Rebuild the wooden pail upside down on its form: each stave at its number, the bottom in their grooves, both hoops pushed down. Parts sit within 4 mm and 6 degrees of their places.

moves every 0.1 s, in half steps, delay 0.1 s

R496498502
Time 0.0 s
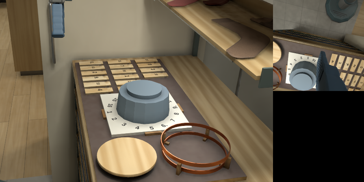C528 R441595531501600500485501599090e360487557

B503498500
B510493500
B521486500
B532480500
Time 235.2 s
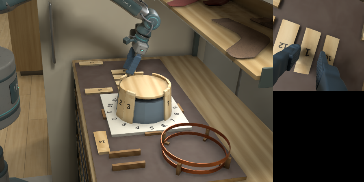C528 R497664619464593504478487597040e439558595

hold
hold
R499514498486500497500
R500528496475500493500
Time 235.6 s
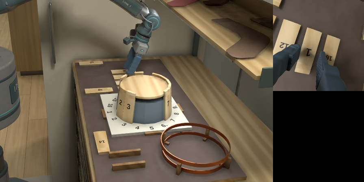C528 R497664618464593504478487597040e439558595

R499534498478500494500
R499526498
R499516498
R497506499
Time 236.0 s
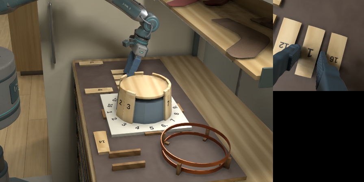C528 R498670618467594492478500597040e440562599

R496500502502500499500
R496498506
R495498509507500501500
R495498509512500502503
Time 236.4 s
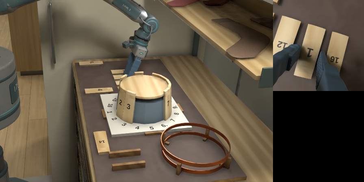C528 R498671618467594493478500597041e440562599

R495500504514500503500
R497502503512500504500
R498502501512500504500
R497504499512500504500
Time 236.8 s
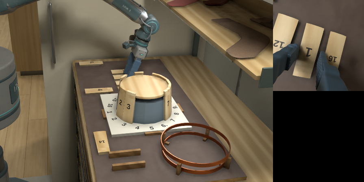C528 R498671619465594500478492597044e440562597

R497504499509500501500
R497504499504500500483
hold
hold
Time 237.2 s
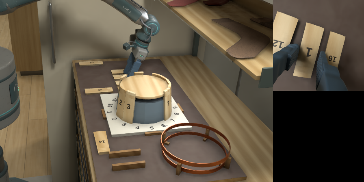C528 R498671619465594504478487597042e441562596

hold
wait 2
R496494500
R496486500502500499500
R495478493502502488500
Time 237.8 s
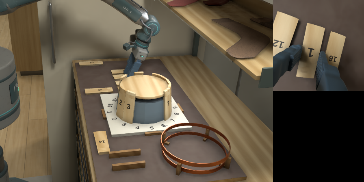C528 R498671619464593505478487597037e441562595

R494474485499504477500
R489470474499504466500
R483466464497504462500
R479462455497502462500
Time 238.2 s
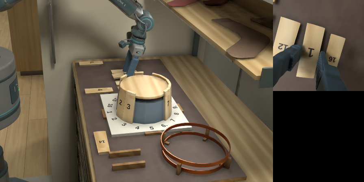C528 R497667617477597505478489597037e435549594

R477462451497502462500
R479464450499500461500
R480464448499500461500
R481466445499498461500
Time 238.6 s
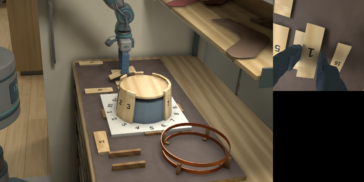C528 R493660608504600505477497597037e423529589

R480468443497496462500
R480470443499496461500
R482472442502496462500
R485478443501494467500
